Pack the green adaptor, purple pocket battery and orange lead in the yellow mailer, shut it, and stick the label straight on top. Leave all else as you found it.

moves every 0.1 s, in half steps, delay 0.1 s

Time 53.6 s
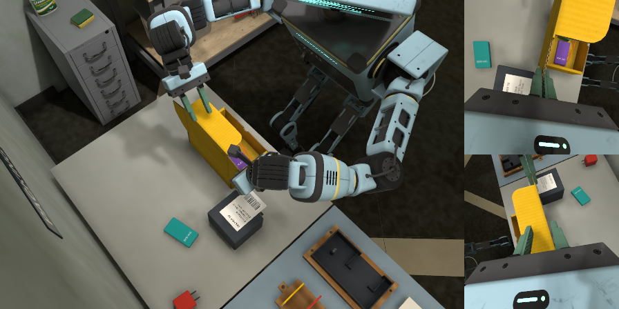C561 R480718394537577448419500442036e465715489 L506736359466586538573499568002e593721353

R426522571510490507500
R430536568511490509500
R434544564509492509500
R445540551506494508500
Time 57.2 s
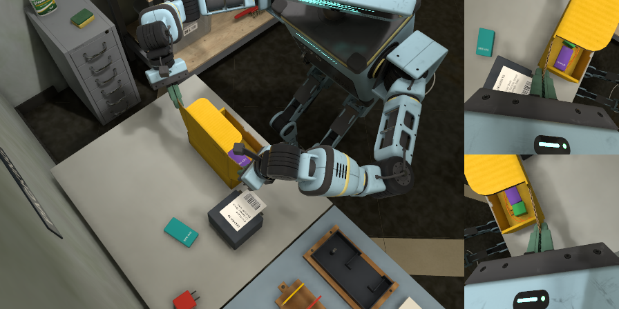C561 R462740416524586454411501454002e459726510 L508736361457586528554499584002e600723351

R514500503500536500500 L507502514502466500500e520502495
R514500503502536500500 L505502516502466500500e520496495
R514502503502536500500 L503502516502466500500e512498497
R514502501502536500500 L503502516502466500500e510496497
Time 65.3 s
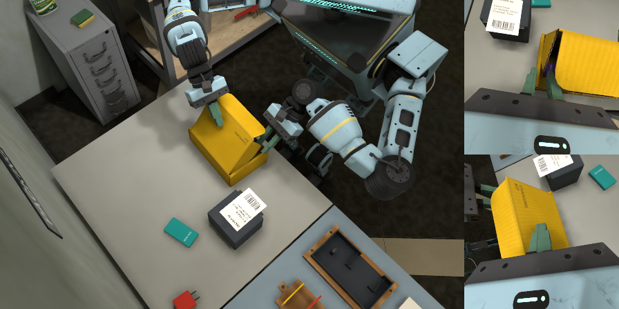C561 R493740399534579448417500444000e461715502 L523750387442571459443500582020e600723351

L530480506502536500500
L521478513500536500500
L513476519500536500500
L510476527502536500500
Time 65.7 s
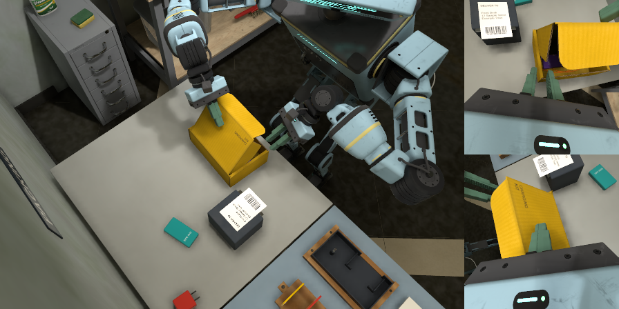C561 R494740399534579449417500444000e461715502 L529745389434571477467501595020e616721347

L506476534502536500500
L498476536500536500500
R500504500 L492478539500536500480
R502506502 L484484541502536500500
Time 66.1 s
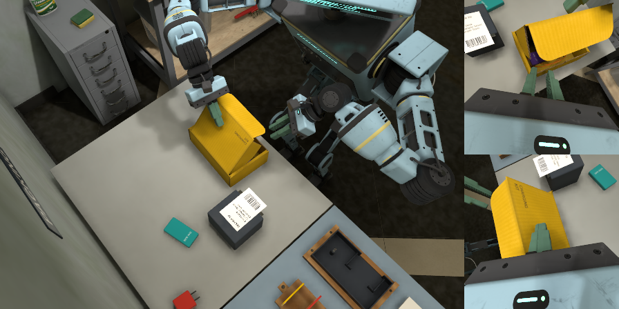C561 R494740399534579449417500445000e461715502 L529740396430571495494501600020e622720347

R504510504 L473490546502536500500
R508516507 L451500551500536500500
R513520511 L431508556500534500500
R513522511 L435512550502528500500
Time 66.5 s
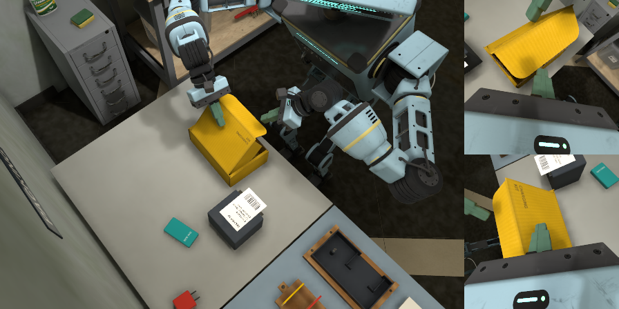C561 R495742401534579448417500445000e460715503 L521739407432572515522501598000e615720347

R511520509 L450510537500522500500e449504511
R508518507 L475504520500512500500
R506516506
L500500498
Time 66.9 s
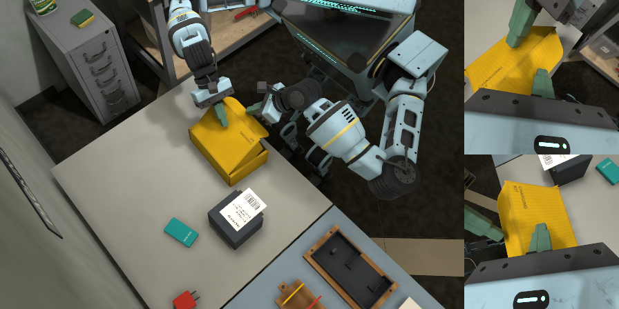C561 R497745402534578448417500445000e460717505 L512740414435572524535500594000e602722350

R500506502
hold
L500500500
L500502500
R498504500500506500500 L500512494500504500500
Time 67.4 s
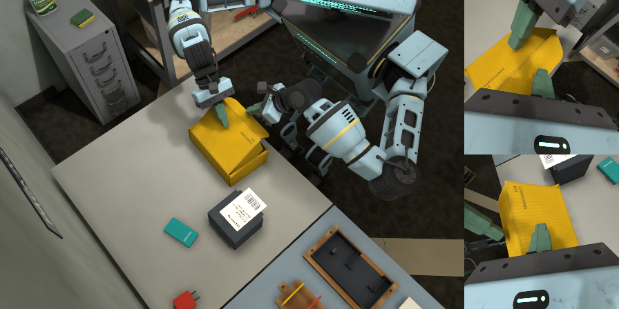C561 R497745403534578448417500445000e460717505 L512740413435572524534500594000e603722350

R498504500500510500500 L499524486500510500500
R498504500 L493526482
R498502498502502502500 L483522481
R498502500 L481518483
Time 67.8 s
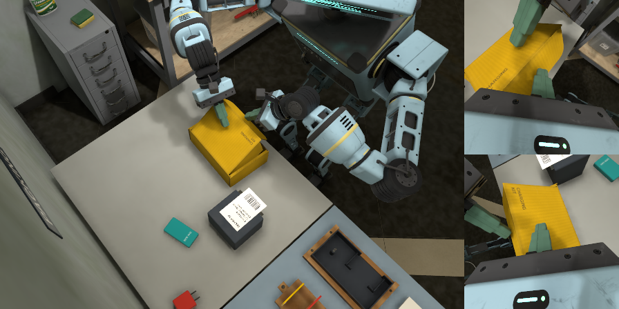C561 R497745403532578447414500448000e460717506 L511745411436572527539500592000e605725349

R500504500 L485516487
R504508504 L492518495
R506514506 L498522500
R508520507 L502526502
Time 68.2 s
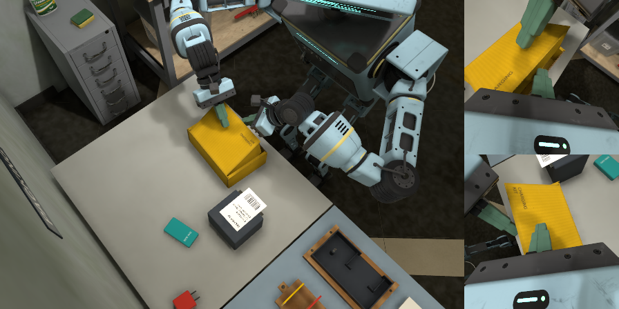C561 R498747403531579447414499449000e460717506 L509748409436572527539500592000e604727350

R510522507e498504506 L504530504
R508524507e498504506 L506522506
R508522505e498506506 L504512504
R506518504 L502504502
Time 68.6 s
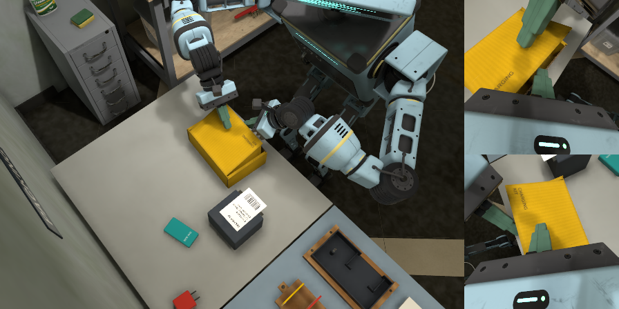C561 R499751404531578447414499449000e459718507 L510754410436572527539500592000e605730350

R504512504 L500498500500500502500
hold
hold
R504520504 L518478503
R506534506 L538460504496500502540
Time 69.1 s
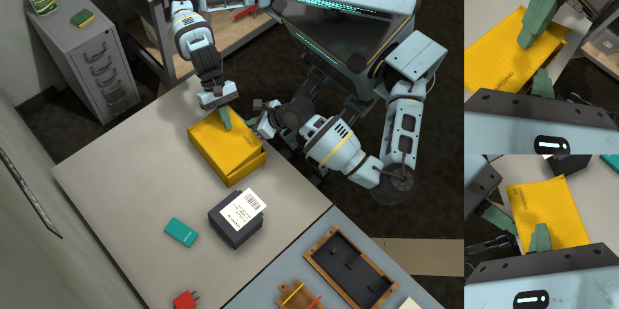C561 R500752405531578446414499449000e459719508 L510754410436572527539500592000e606731350

R506538504 L547462483486504507540e547470487
R502532502 L544476459477508513540e565476488
R502528502 L539484444473510516536
R502524502 L534488440471510516500
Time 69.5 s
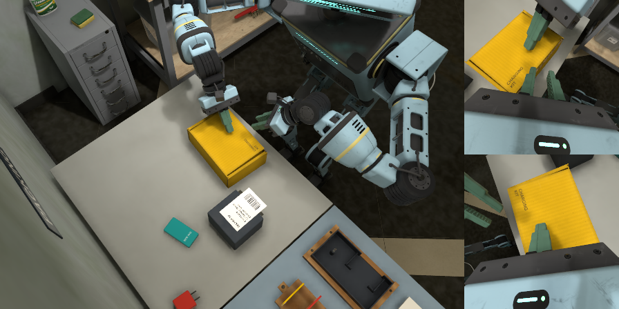C561 R501758406532579447414500448000e459722508 L519747406433571522541511590030e615725347

R500516502 L530492438469508518500
R500506502 L526492438469510518500
R498482504 L524494434469510518500
R493454510502500500540 L518498433469510518500
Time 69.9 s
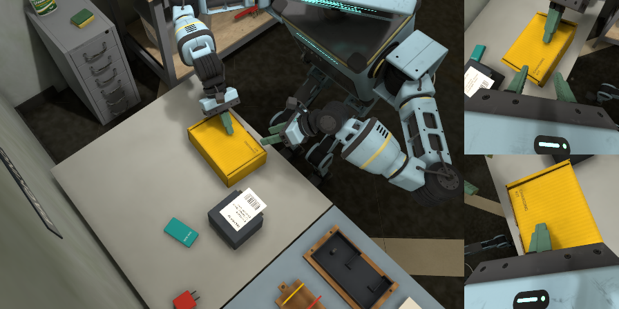C561 R501760406532578446414499448000e459723509 L526745392425565511544537582052e632725347

R476436534500500500540 L512502433469508518500
R458438559500500500540 L506504432469508516500
R445450576500500500540 L502508432469510516500
R439458580500500500540 L498510432469510518500e543496511
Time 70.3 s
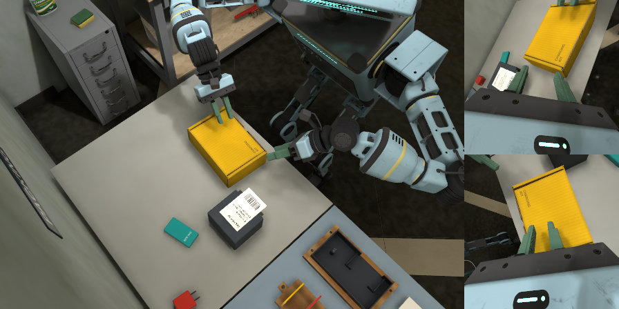C561 R496749413531579447414500449032e458719516 L529745378417556502543561567052e645726349

R439464582500500498534e501488588 L496510432469508518500e537498510
R439464582 L496508432469508518500
R439464582 L496510434469508518500
R443466578 L496510436469508516500
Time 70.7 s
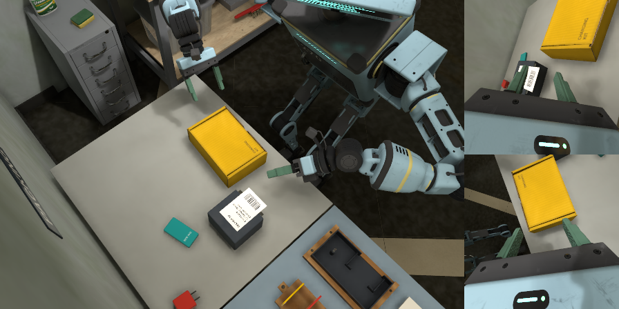C561 R482741431532578447414500449080e458716535 L528747363411545496538580547052e653726352

R452472565 L497510446475508514500
R463480550 L497506458481506511500
R480490527 L499504476
hold
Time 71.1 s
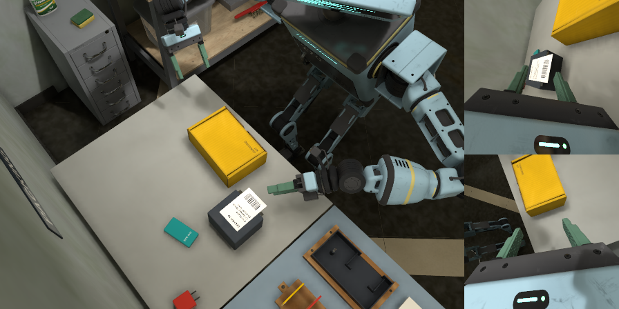C561 R471734445532579447414500449080e461716548 L528748351406534493531591528052e656727353

L500500500500500500500
hold
R500500500
hold
L492504500
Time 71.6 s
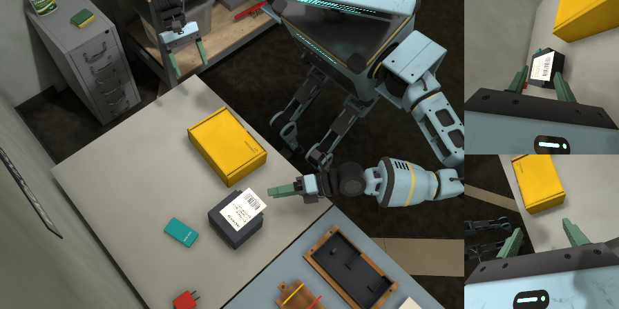C561 R471734446532579447414500449080e461716548 L528748350406533493530591527052e656727353

L480514501
L470522500
L466524498500498500500
L464518498
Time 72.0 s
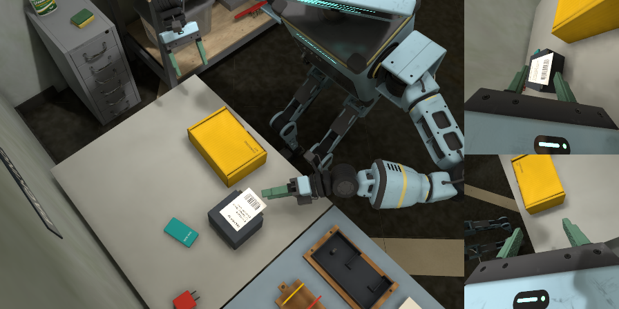C561 R471734446532579447414500449080e461716548 L523752350406533493530591527052e652729352

L466514498
L476508499
L490504501
hold
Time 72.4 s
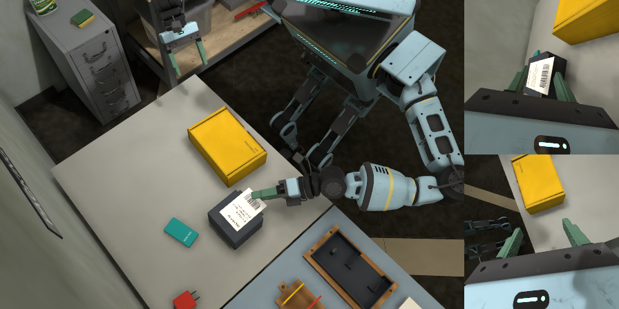C561 R470734446532579447414500449080e461716548 L517754350406533493530591527052e645733350

hold
L500500500500500500460
L500500500500500500460
L500500500500500500460
L500500500500500500462
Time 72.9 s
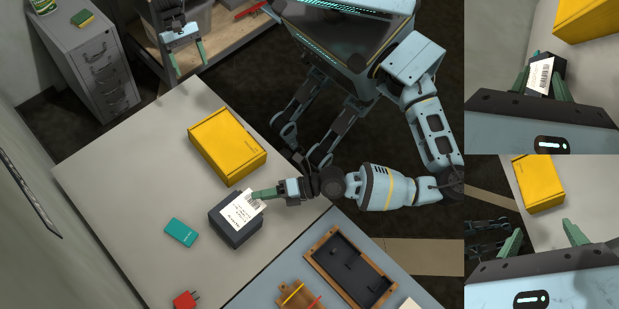C561 R471734446532579447414500449080e461716548 L517754350406533492530591527038e645733350

hold
hold
hold
hold
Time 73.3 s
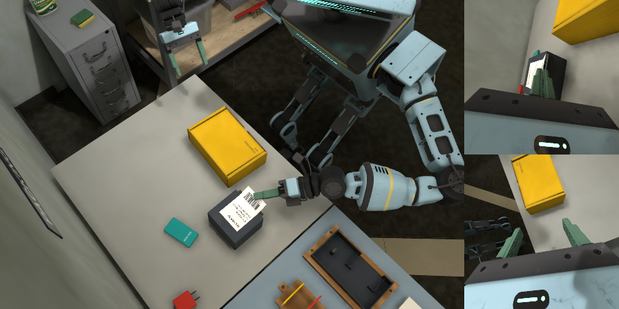C561 R471734446532579447414500449080e461716548 L517754350406533492530591527000e645733350

hold
hold
L498484496
L496464494
L494444494
